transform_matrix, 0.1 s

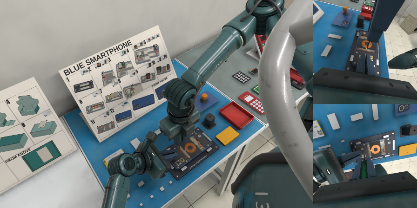R 370 -124 923, 0 -1 -100, -25 -97 1, 12. L 379 -98 852, -21 -78 -59, -96 28 -2, 4. Base. Camera 151 191 1525, 46 -48 -75, -77 -64 -7
right matrix: 0.969 -0.248 -0.002 0.370 -0.248 -0.969 -0.007 -0.124 0.000 0.008 -1.000 0.923; gripper: 0.012
left matrix: -0.179 -0.960 -0.214 0.379 -0.561 0.278 -0.779 -0.098 0.808 -0.020 -0.589 0.852; gripper: 0.004
base: 0.000 0.000 0.000

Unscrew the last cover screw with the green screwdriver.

right matrix: 0.969 -0.248 0.002 0.374 -0.248 -0.969 -0.003 -0.111 0.002 0.002 -1.000 0.922; gripper: 0.000
left matrix: -0.134 -0.968 -0.214 0.380 -0.518 0.252 -0.817 -0.098 0.845 0.001 -0.535 0.851; gripper: 0.006
